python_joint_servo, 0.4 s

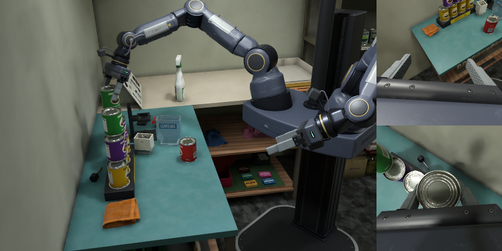R joints 71 42 58 73 134 -48 -18, 550 -553 270, 51 1 -86, 2 -100 0, 67. L joints 18 21 0 121 69 43 26, 458 151 283, 44 -74 -51, -90 -37 -24, 110. Torso joints 561. Base. Camera 1189 619 766, -60 -67 -44, -73 68 -4
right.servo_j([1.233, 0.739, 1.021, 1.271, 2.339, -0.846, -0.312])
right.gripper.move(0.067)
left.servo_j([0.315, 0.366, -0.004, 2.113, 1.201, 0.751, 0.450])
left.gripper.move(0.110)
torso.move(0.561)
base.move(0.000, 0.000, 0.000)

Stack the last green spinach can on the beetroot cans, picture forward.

right.servo_j([1.246, 0.783, 1.156, 1.252, 2.399, -1.000, -0.610])
right.gripper.move(0.057)
left.servo_j([0.315, 0.366, -0.004, 2.114, 1.202, 0.751, 0.449])
